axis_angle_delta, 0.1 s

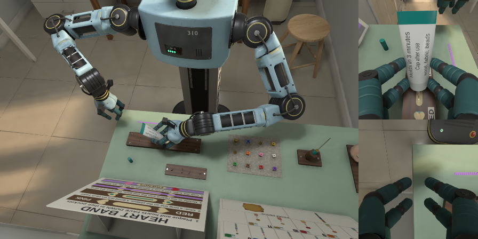R 326 -278 71, 0 0 -100, -12 99 0, 18, tips 19 -17 131, 19 17 131, -19 17 131, -19 -17 131. L 386 -59 69, 8 -81 -58, -99 -10 0, 31, tips 19 23 131, 19 -24 131, -19 -20 131, -19 21 131. Base. Camera 726 203 862, -46 -22 -86, -26 96 -10

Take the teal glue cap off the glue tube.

right position: 0.0 0.0 0.0; gripper: 1.8; index: 0.0 0.1 0.0; middle: 0.0 0.1 0.0; ring: 0.0 -0.1 0.0
left position: 0.0 -0.5 0.0; rotation: -0.86 -0.51 -0.04 0.1; gripper: 1.6; thumb: 0.0 -0.9 -0.3; index: 0.0 1.6 -0.5; middle: 0.0 1.3 -0.4; ring: 0.0 -1.4 -0.5
base: 0.0 0.0 0.0
